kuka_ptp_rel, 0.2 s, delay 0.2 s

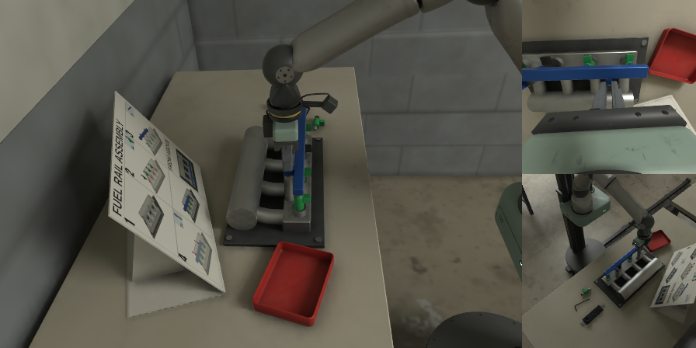R joints 22 34 27 87 -17 62 5, 604 -37 146, 0 0 -100, -6 100 0, 9. Torso joints 516. Camera 542 708 729, 12 -77 -63, -99 -10 -8

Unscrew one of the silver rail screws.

PTP_REL {A1 3.62, A2 1.46, A3 5.76, A4 0.18, A5 -3.98, A6 0.84, A7 -22.88}
GRIP(0.3)
